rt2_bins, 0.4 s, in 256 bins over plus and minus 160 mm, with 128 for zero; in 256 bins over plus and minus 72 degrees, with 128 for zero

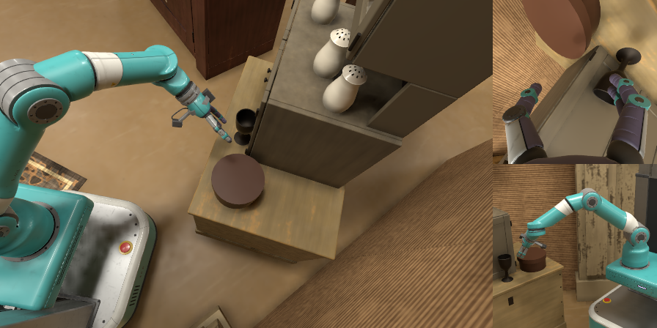R 405 -427 171, -20 -72 -66, 76 32 -57, 91, tips 0 -53 122, 10 52 123, -10 53 123. Camera 35 -471 823, 40 -5 -92, 16 -98 12

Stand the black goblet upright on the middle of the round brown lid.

0 159 114 128 152 93 112 36 128 128 128 128 128 128 128 128 128
